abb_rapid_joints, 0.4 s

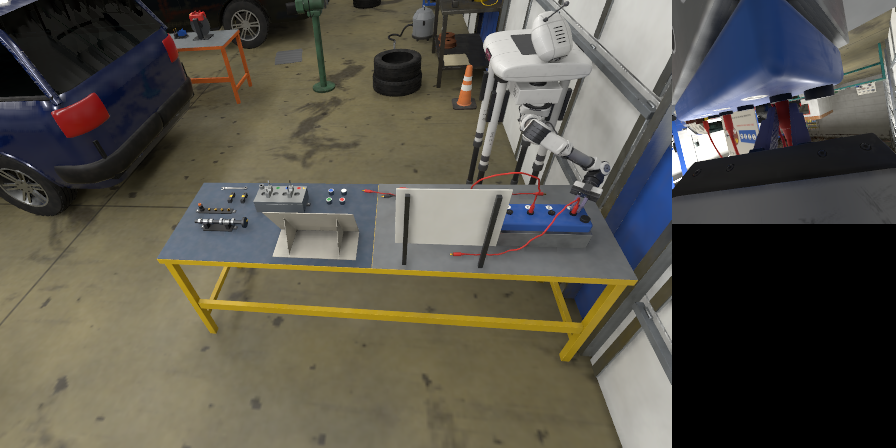R joints 21 114 -114 122 -126 104 -43, 743 105 169, 73 -52 -44, 58 81 -1, 16. Torso joints 639. Base. Camera 2076 -694 1356, -70 -16 -69, -13 99 -10
MoveAbsJ [20.7,113.6,-114.0,121.9,-126.2,104.2,-43.4], vmax, fine, tool0;
g_MoveTo 16.5;
Set_torso [639.5];
Set_base [0.0,0.0,0.0];

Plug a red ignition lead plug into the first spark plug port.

MoveAbsJ [21.0,114.4,-113.5,122.4,-125.6,104.3,-43.4], vmax, fine, tool0;
g_MoveTo 0.0;
Set_base [0.1,0.0,0.0];
